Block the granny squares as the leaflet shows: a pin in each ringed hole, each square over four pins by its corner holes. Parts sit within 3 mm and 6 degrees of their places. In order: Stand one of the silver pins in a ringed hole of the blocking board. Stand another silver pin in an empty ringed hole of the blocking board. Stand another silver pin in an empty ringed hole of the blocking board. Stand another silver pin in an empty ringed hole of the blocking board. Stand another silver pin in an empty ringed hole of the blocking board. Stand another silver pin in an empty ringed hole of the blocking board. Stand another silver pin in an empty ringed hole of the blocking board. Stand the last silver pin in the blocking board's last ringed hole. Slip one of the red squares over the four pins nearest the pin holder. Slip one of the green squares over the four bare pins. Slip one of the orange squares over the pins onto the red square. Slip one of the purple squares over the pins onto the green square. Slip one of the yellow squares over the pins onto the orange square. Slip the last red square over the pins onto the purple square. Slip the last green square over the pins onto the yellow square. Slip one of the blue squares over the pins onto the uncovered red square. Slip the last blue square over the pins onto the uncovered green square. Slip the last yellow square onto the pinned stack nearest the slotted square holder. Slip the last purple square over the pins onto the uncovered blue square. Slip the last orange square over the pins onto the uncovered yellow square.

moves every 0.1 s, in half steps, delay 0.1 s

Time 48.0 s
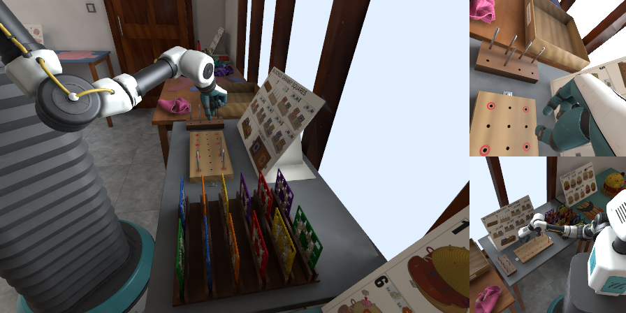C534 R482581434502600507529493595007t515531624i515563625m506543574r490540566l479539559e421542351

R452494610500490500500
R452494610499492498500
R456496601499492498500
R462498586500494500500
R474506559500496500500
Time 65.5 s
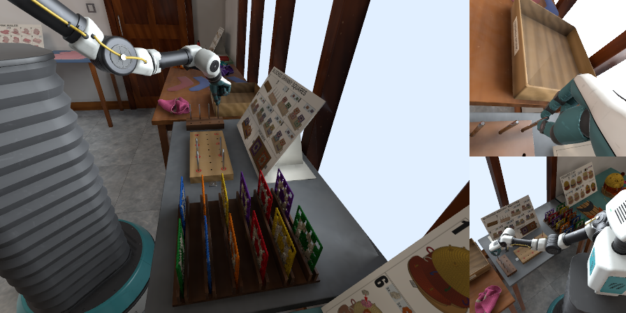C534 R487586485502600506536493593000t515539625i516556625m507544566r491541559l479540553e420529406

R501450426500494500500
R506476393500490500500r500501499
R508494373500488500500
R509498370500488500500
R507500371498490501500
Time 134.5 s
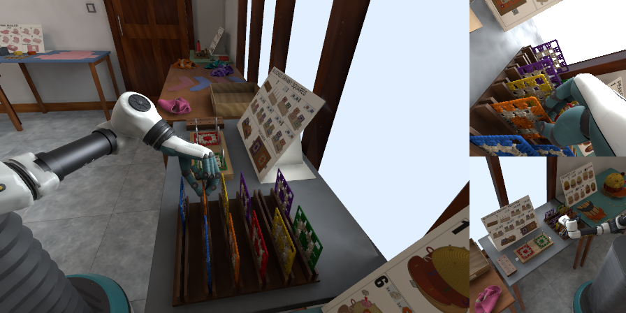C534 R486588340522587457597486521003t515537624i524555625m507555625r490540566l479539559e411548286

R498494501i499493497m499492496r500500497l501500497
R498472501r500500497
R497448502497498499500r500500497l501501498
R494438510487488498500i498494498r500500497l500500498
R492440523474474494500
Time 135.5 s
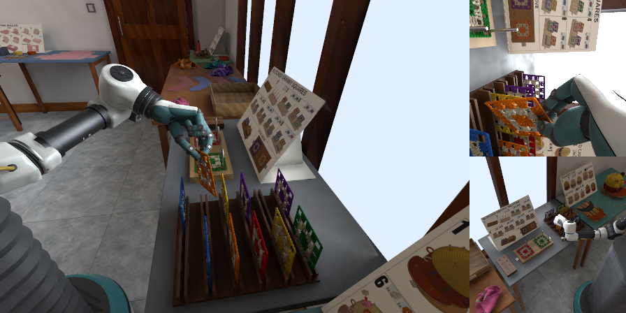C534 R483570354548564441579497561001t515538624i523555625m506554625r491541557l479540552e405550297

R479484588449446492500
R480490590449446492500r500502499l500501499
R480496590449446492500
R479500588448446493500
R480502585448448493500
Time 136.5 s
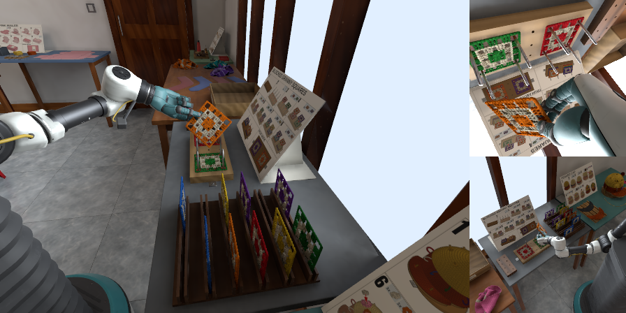C534 R475568401598509481508566575001t515538624i523555625m506554625r490543556l478542551e391548325

R482522573448448493500
R481526571448446490500
R480530567448446490500
R481532559448448490500
R481532552448448490500
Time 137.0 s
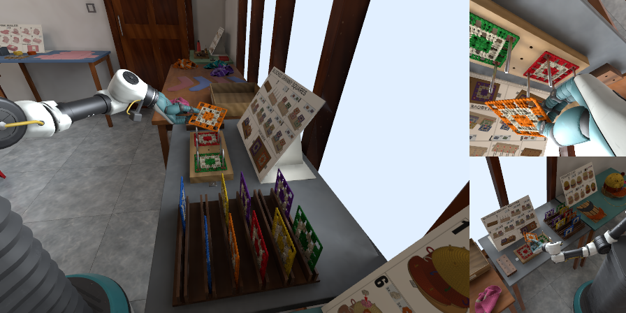C534 R471575420598502521489591540001t515538624i523555625m506554625r490543556l478542551e390544334

R483534542451450491500
R486532531458454492500
R489524518469466495500
R494516506477478497500
R498506501487488498500
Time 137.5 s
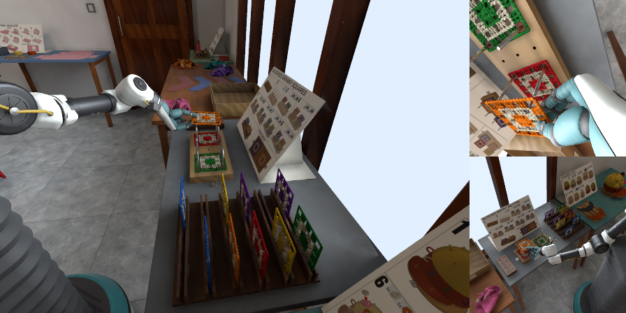C534 R467585431581512557489599495001t515538624i523555625m506554625r490543556l478542551e392540341

hold
hold
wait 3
R498496497
hold
hold
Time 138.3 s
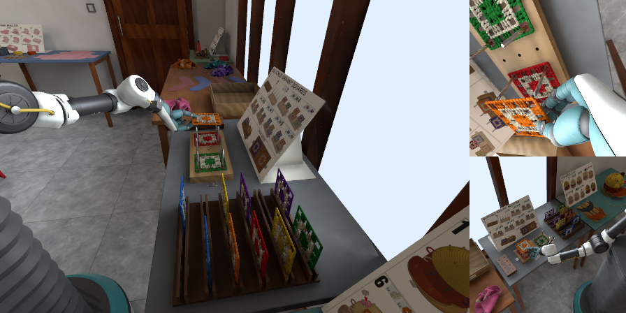C534 R467586431579513559490599491001t515538624i523555625m506554625r490543556l478542551e393539341

R497494499
hold
R497498499
R499508498502500492500
R500518500504500486500
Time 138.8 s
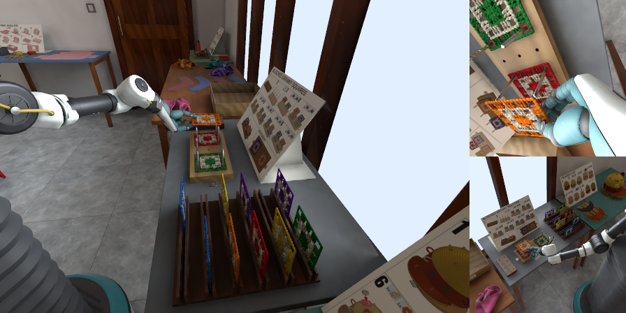C534 R467586431579513559491599491001t515538624i523555625m506554625r490543556l478542551e393539341

R497524499
R496520500502498496500
R497512499
hold
hold
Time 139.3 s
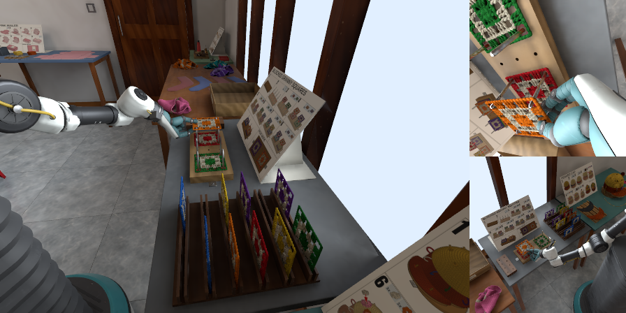C534 R467591431580507560496600493001t515538624i523555625m506554625r490543556l478542551e394539341

hold
R497504499499500505500
R497510499498500513500
R500512500497500515500
R500512500496500516500
R500510500496500516500
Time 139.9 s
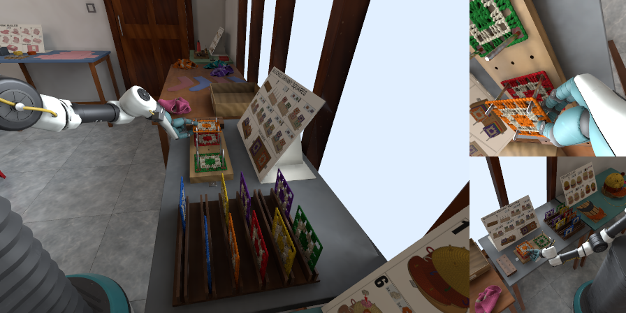C534 R467593431579512560491599492001t515538624i523555625m506554625r490543556l478542551e395538343

R497512499498500517500
R497510499497500515500
R497508499498500513500t501510497i499494498m500495498
R500502500500500507500t500503499i500498499m500498499
R499500498t500499500i500501500m500501500
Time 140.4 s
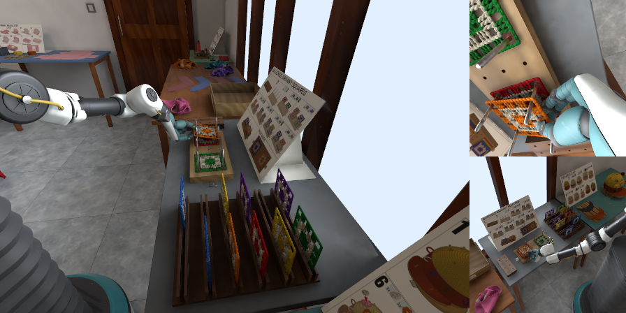C534 R467597432576526560476596489001t515538624i523555625m506554625r490543556l478542551e397536345

Rt500497500i500504500m500503500
Rt500496500i500505500m500504500
Rt500497500
Rt500499500m500503500r500499502l500499502
Rr500499504l500499503
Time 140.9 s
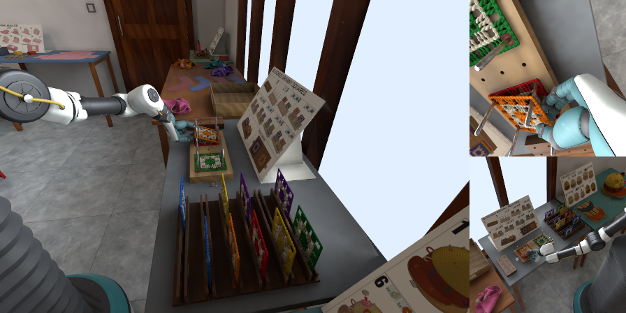C534 R468598432576527560475596489009t515534625i524559625m506558625r490543556l478542551e398536345

R497496499499500503500r500497505l501497504
R496498498499500510500r500499506l501499505
R495498499497500518500
R489500497497500523500r500500503l500500503
R483500498497500523500r500500502
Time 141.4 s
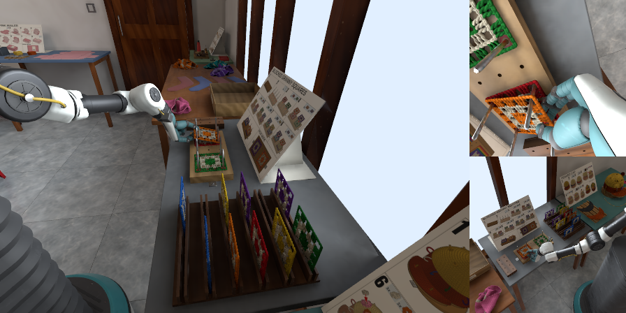C534 R467599431574532559468594488011t515534625i524560625m506560625r490541563l479539557e398535346

R479502496496500521500
R477502497496500516500r500500501l500500501
R480502498497500511500
R485502497500500507500
hold
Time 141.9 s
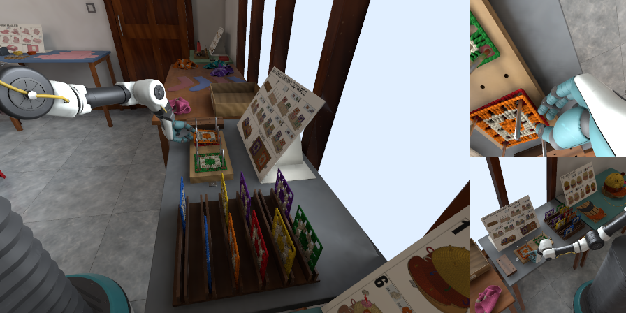C534 R463600431568545558454588486011t515534625i524560625m506560625r490541565l478539559e399534346

R498498497
R502496499
R504496500
R505496501
hold
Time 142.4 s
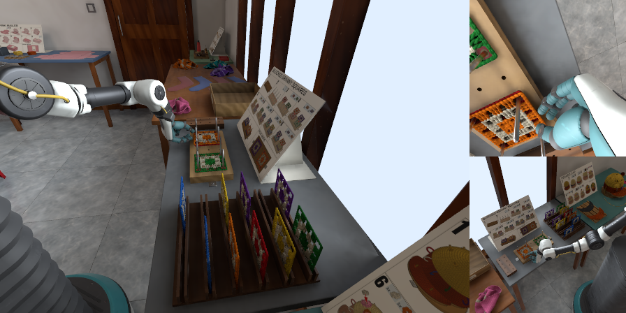C534 R463601431567546558452587486011t515534625i524560625m506560625r490540565l478539559e400534346

R500496500
hold
hold
hold
R489482497503506501500
R481466490509516499500t500496500i500504500m500504500
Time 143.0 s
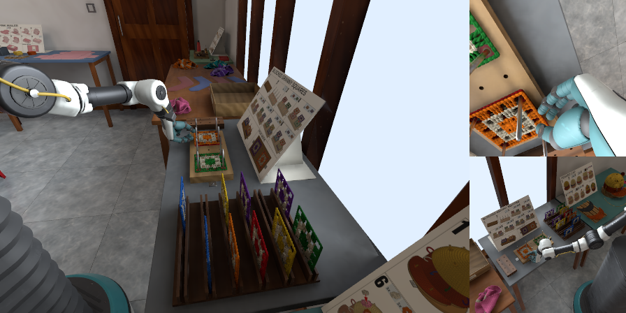C534 R463601431567547558452587486011t515534625i524560625m506560625r490540565l478539559e400534347

R481458479519532501500
R489454465527548503500
R504452451534560503500
R515454441538566506500t500499500
R526456432538568506500
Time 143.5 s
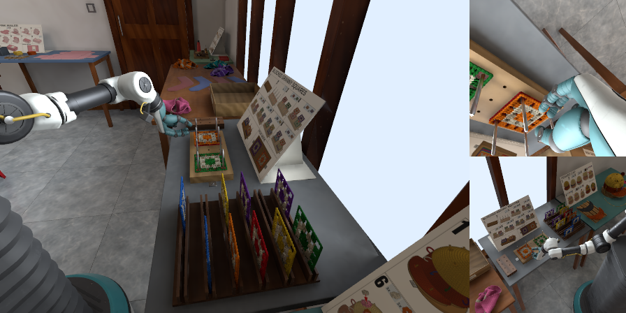C534 R462590422584538538452584523019t515530625i524564625m506564625r490540565l478539559e393542337

R533458428538568506500
R538462425539566508500
R544466424539566508500
R548468422541566507500
R550470418541566507500
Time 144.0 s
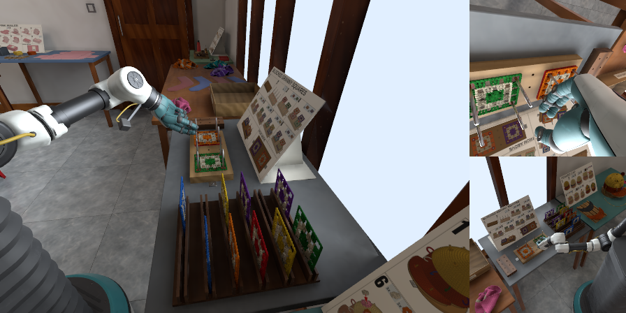C534 R472580401592539496476564573020t515529624i524564625m506564625r490540565l478539559e393548323

R552476417542564508500
R556478417543566507500
R560482415542566506500
R559486418542564506500
R561488417543564503500
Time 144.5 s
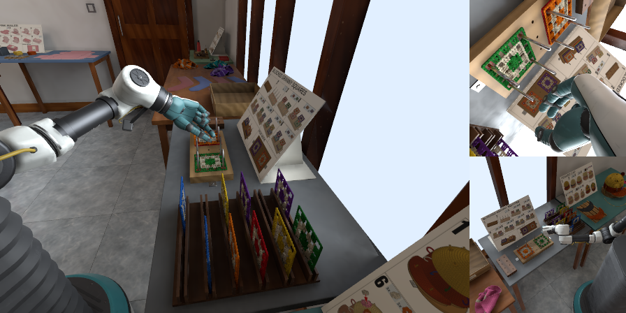C534 R485576381579551466517535592020t515529624i524564625m506564625r490540565l478539559e403550310

R561492417543566503500
R561496417543566503500
R559500418543566503500
R556504422542566501500
R552506426539566500500
